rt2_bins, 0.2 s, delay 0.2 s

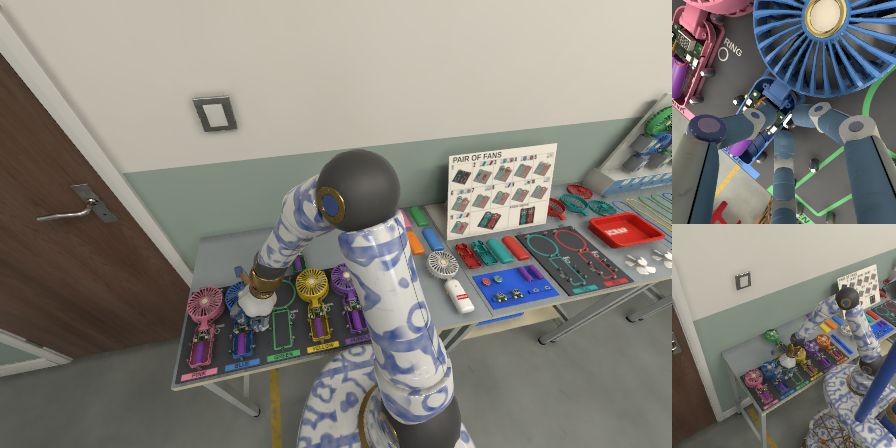R 375 301 39, -2 39 -92, 8 -92 -39, 17, tips 0 -16 147, 14 8 147, -14 8 146. Base. Camera 41 135 730, 67 -14 -73, -20 -98 0

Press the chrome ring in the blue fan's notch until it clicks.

0 130 124 131 128 128 128 225 128 128 128 128 128 128 128 128 128 128 128 128
